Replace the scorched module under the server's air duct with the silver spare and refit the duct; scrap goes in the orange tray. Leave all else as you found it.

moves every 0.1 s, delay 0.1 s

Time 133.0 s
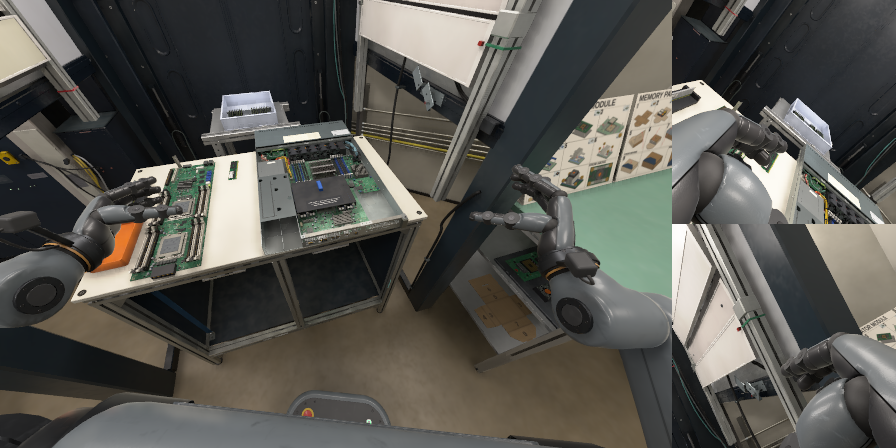C548 R576569330449523583572459556096t517487622i529606624m506607625r482607621e593605197 L415573333565523573575495434096t517513622i529394623m506393625r482393621e391577196

hold
B501500504
B504500514
B508500529
R499500502 L499501501 B512500542
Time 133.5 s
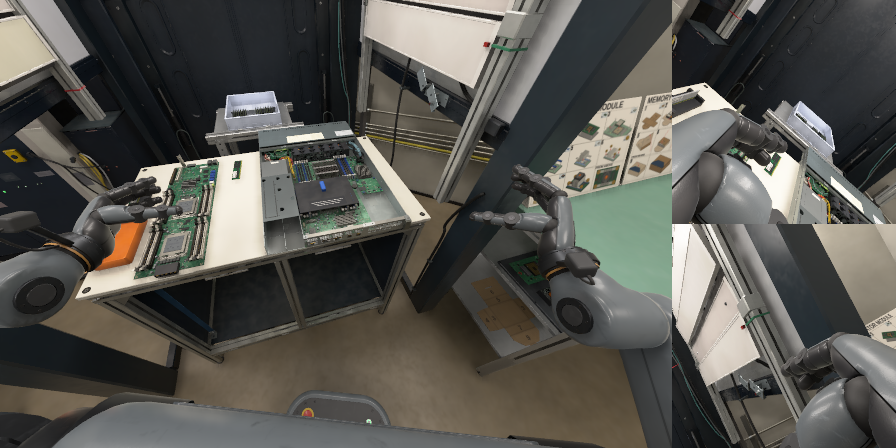C548 R576569330449523583572459556096t517487622i529606623m506607625r482607621e592605197 L415573333565523573575495434096t517513622i529394623m506393625r482393621e390577197

B515501553
L499500500 B518501563
R499500501 B520501569
L499500500 B521501572
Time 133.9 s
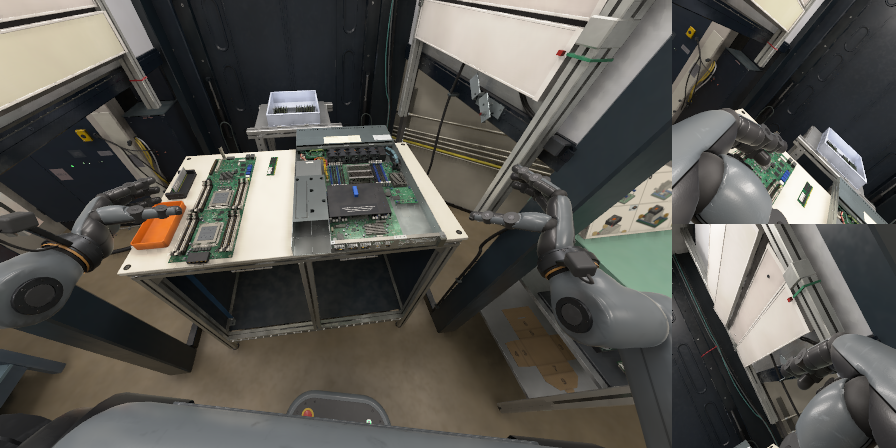C548 R576569330449523583572459556096t517487622i529606623m506607625r482607621e592606197 L415573333565523573575495434096t517513622i529394623m506393625r482393621e391576196

B521502573
R499500500 B520502572
B519501566
B517501558
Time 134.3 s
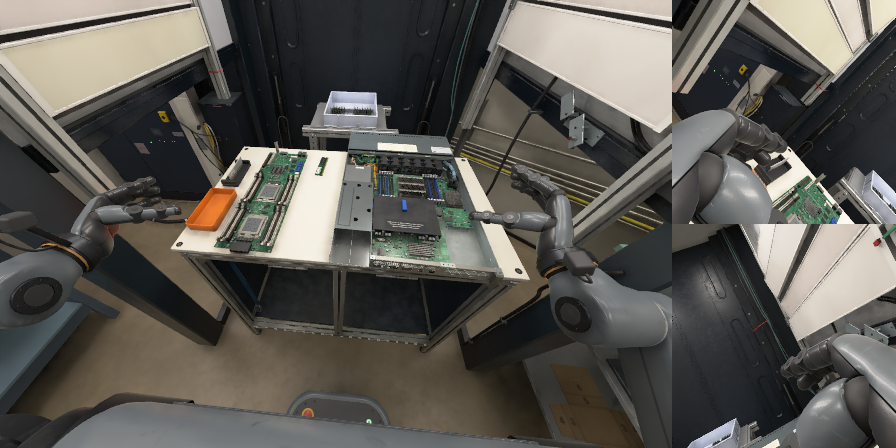C548 R576569330449523583572459556096t517487622i529606623m506607625r482607621e592606197 L415573333565523573575495434096t517513622i529394623m506393625r482393621e391576196

B515501550
R501500499 B512501540
L501500500 B508501526
R501500498 B504500511
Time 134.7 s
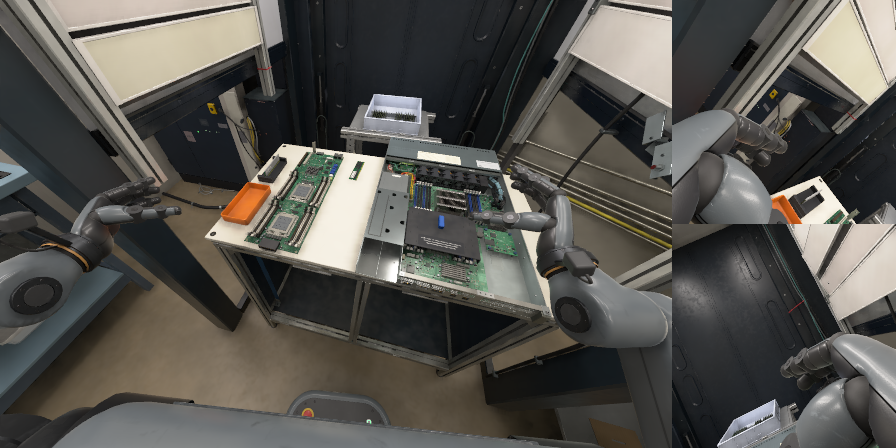C548 R576569330449523583572459556096t517487622i529606623m506607625r482607621e592606197 L415573333565523573575495434096t517513622i529394623m506393625r482393621e391576196

L502499499 B506500497
B517500484
R501501502 B532499471
R502503506 B545499460
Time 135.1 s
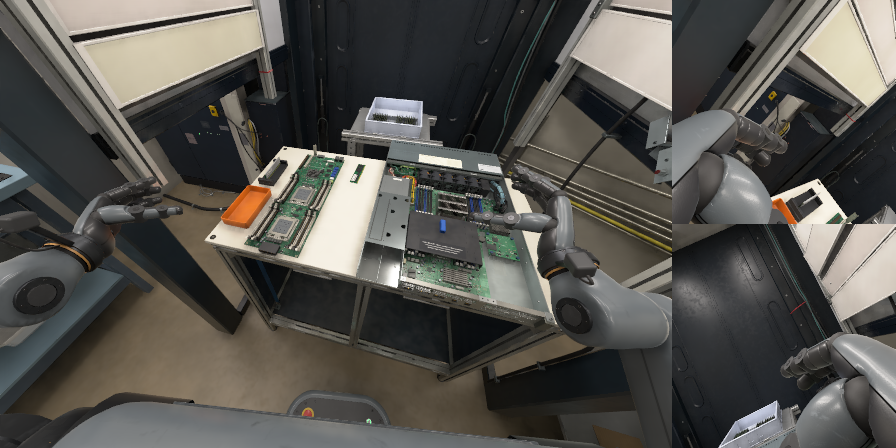C547 R576568330449522583572459556096t517487622i529606623m506607625r482607621e593606199 L415572333565522573575495434096t517513622i529394623m506393625r482393621e391577198

L502503508 B553498455
B554498455
B550498458
L500498496 B541499466
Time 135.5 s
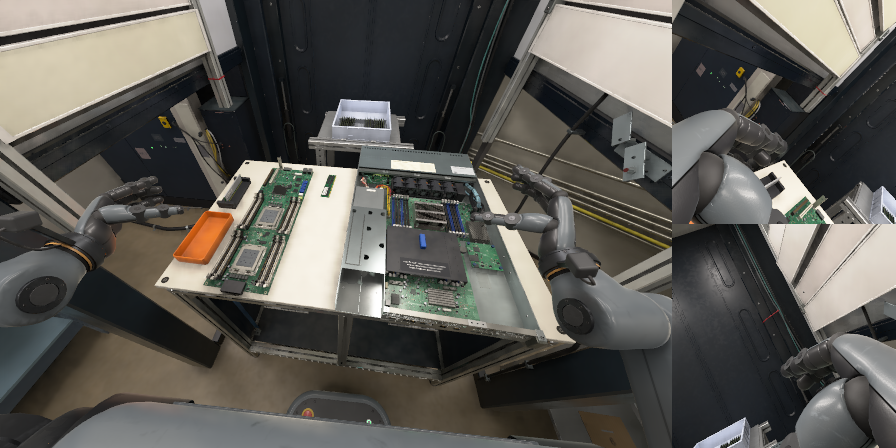C548 R576569329449523583572460556096t517487622i529606623m506607625r482607621e593605196 L415573333565523572575495434096t517513622i529394623m506393625r482393621e390577196

B527499477
B512500490
R499498496 L498498495
hold
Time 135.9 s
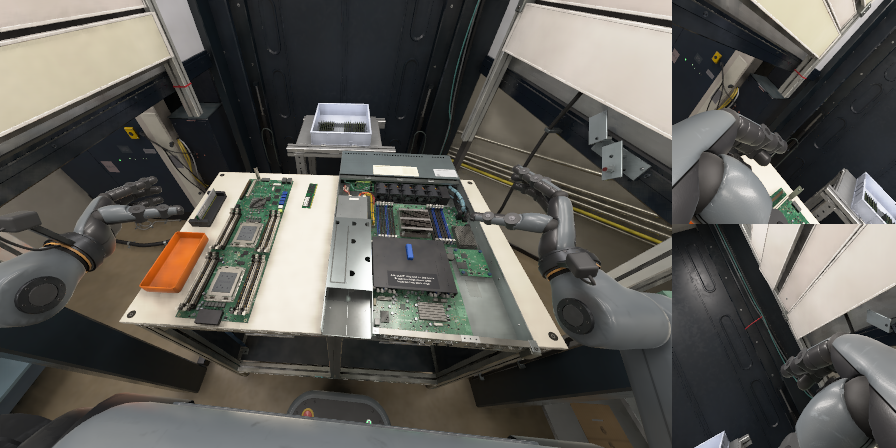C548 R576569329448523583572459556096t517487622i529606623m506607625r482607621e593605196 L415573333565523573575495434096t517513622i529394623m506393625r482393621e390577196

hold
hold
hold
hold
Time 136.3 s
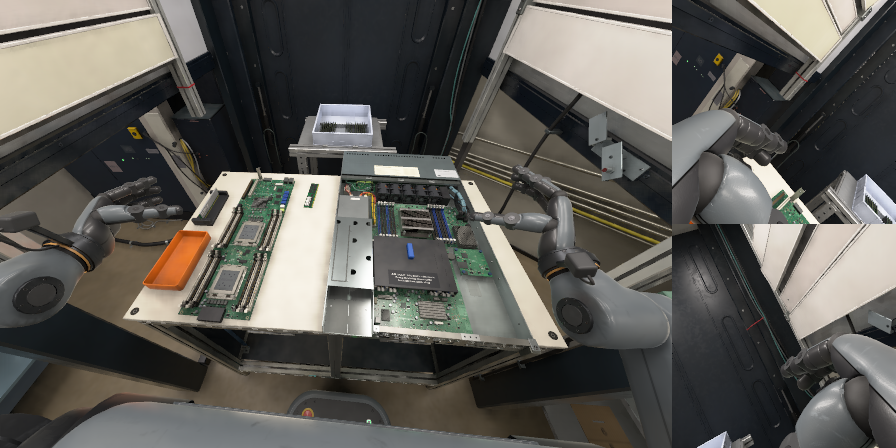C548 R576569330449523583572459556096t517487622i529606623m506607625r482607621e593605196 L415573333565523573575495434096t517513622i529394623m506393625r482393621e390577196

hold
R499499499
hold
hold
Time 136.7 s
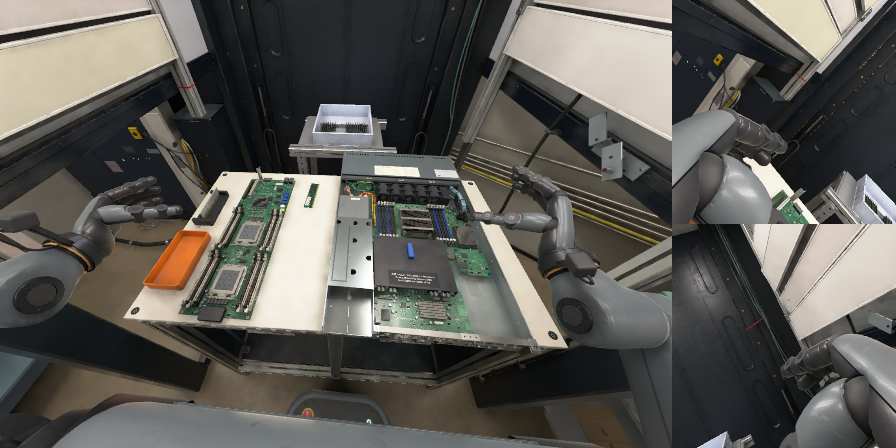C548 R576569330449523583572459556096t517487622i529606623m506607625r482607621e592606197 L415573333565523573575495434096t517513622i529394623m506393625r482393621e390577196

Lt514492503i501494498m500497500
Lt545465499i502485493m500486497r499494498
Lt560434482i503471481m500473492r498484493
Lt543414462i503471478m500464483r497470483
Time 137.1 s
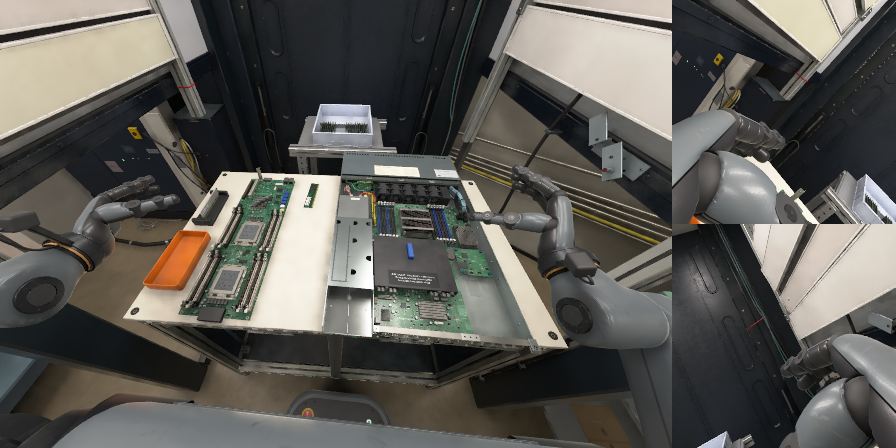C548 R576569330449523583572459556096t517487622i529606623m506607625r482607621e592606197 L415573333565523573575495434087t561483621i531380617m506379622r481386619e390577197

Lt503417454i503475478m500474485
Lt481446468i501488488m500486489
R501500500 Lt481476487m500493493r499493494
Lt490495500i499508508m500501501r500497497
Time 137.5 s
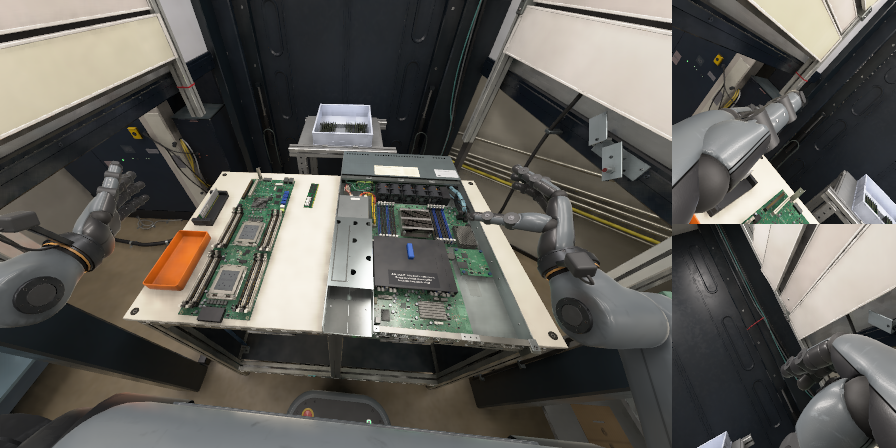C548 R576569330449523583572459556096t517487622i529606623m506607625r482607621e593605197 L415573333565523573575495434030t566402576i533360600m506352606r479361603e390577196

Lt495510509i496533523m500538519r502519512
Lt489525512i493566527m500587508r506568515
Lt478538509i492575515m500595472r508594483
Lt466545497i494558501m500563452r506573455
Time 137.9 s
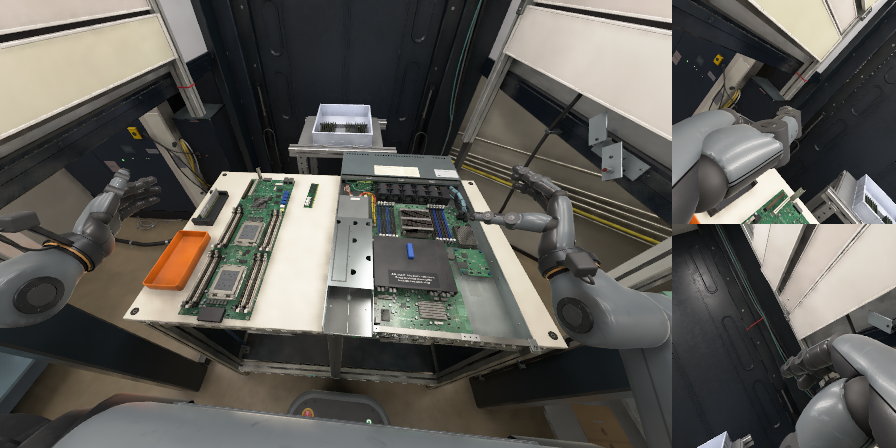C548 R576569330449523583572459556096t517487622i529606623m506607625r482607621e593605197 L415573333565523573575495434000t552422588i526422629m506434614r485427616e390577196

Lt472533493r502533451
hold
Lt490508493i500496501m500501495
Lt491505494i501493503
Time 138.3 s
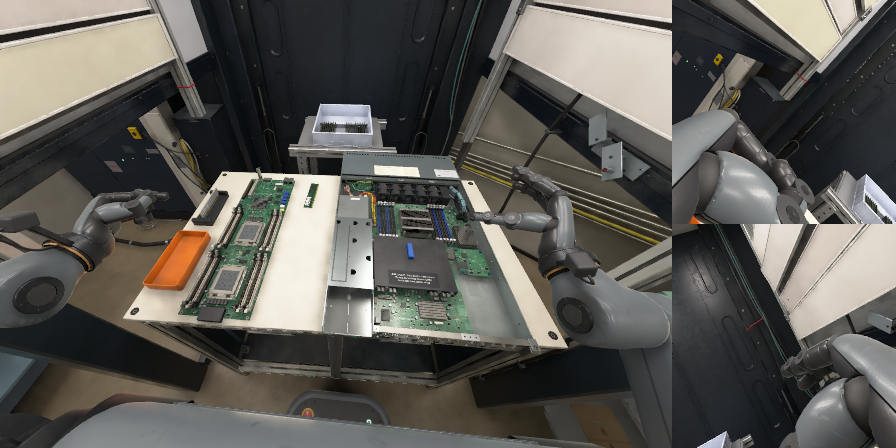C548 R576569330449523583572459556096t517487622i529606623m506607625r482607621e593605197 L415573333565523573575495434000t534451587i523464619m506456577r487460567e390577196

Rr500499500 Lt491506495i501492504
Rr502482501 Lt492504493i501491505
Rr504452490 Lt492505495i501489505
Rr505438462 Lt493505494i501488505
